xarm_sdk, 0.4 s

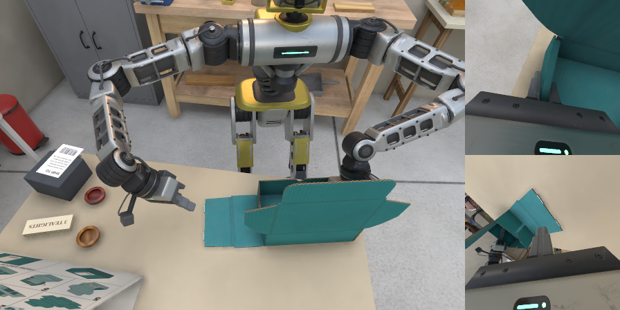R 437 -302 86, 0 60 -80, -42 -72 -55, 0. L 468 114 21, 46 0 -89, 0 -100 0, 10. Base. Camera 785 -211 681, -65 4 -76, 6 100 -1
right.set_servo_cartesian([437.5, -301.8, 86.3, -145.5, 14.6, -20.5])
right.set_gripper_position(0)
left.set_servo_cartesian([468.0, 114.0, 20.7, 179.7, -27.2, 0.1])
left.set_gripper_position(74)
base.move(0.0, 0.0, 0.0)

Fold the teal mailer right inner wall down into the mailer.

right.set_servo_cartesian([437.5, -301.3, 85.9, -145.6, 14.7, -20.5])
right.set_gripper_position(3)
left.set_servo_cartesian([469.0, 115.9, 19.6, 173.3, -27.7, 3.6])
left.set_gripper_position(0)
